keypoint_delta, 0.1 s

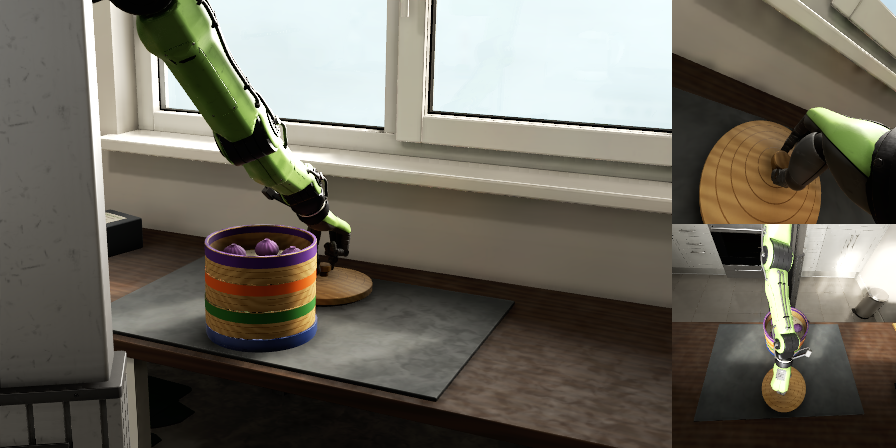R -19 605 1807, -5 100 5, 67 0 75, 14, tips 15 26 124, 15 66 125, 6 44 72, -10 40 64. Camera 668, 0 28 96, 100 -1 0

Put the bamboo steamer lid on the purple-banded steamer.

R500492501510499509492499488t500510498i501490498m500500497r500500497
